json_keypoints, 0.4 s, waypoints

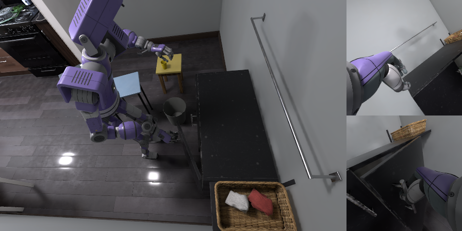R 390 -164 698, 65 40 -64, 52 -85 0, 0, tips 15 39 123, 21 45 124, 5 46 123, -13 52 121. L 358 282 989, 57 -22 -79, -74 26 -62, 28, tips 15 -25 124, 21 -68 125, 4 -68 125, -13 -69 122. Base. Camera 544 -645 1750, -15 52 -84, 99 4 -15
{"right": {"points": [311.9, -212.1, 775.6, 385.1, -155.6, 698.5, 395.6, -172.6, 698.5], "thumb": [14.6, 38.8, 122.7], "index": [21.1, 45.1, 123.9], "middle": [5.4, 46.0, 122.9], "ring": [-12.7, 51.9, 120.5]}, "left": {"points": [288.5, 309.0, 1083.2, 339.8, 288.4, 974.0, 375.2, 276.0, 1003.4], "thumb": [15.3, -25.3, 124.2], "index": [21.4, -68.3, 124.8], "middle": [3.9, -67.8, 124.8], "ring": [-12.8, -68.6, 122.0]}, "base": [0.0, 0.0, 0.000]}

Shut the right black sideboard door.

{"right": {"points": [352.4, -194.3, 775.0, 427.9, -139.9, 698.5, 437.8, -157.3, 698.6], "thumb": [21.2, 69.6, 107.5], "index": [18.1, 26.1, 112.9], "middle": [5.1, 40.8, 119.5], "ring": [-11.7, 47.9, 119.5]}, "left": {"points": [288.8, 308.6, 1083.3, 340.1, 288.0, 974.1, 375.5, 275.6, 1003.5], "thumb": [15.4, -25.1, 124.3], "index": [21.4, -68.4, 124.8], "middle": [3.9, -67.9, 124.8]}, "base": [-0.2, 0.0, 0.000]}
